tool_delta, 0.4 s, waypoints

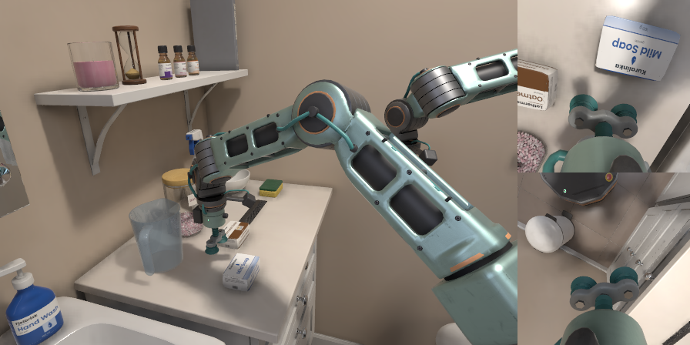R 307 332 693, 0 100 0, -91 0 -42, 40. L -119 439 682, 0 100 1, -35 1 -94, 40. Camera 501, -1 35 94, 100 4 0

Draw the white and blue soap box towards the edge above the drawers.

R499500501 L559516509500500497500
